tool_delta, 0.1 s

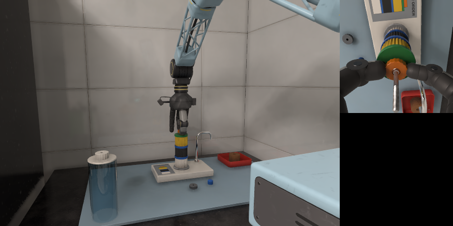R 47 216 957, 0 100 0, -11 0 99, 24, tips 0 -25 157, 30 95 176, 0 22 159, -30 95 176. Camera 415, 0 13 99, 100 1 0

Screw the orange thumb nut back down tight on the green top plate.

R499499500500500511485t500507497i500500500m500487494r500500500
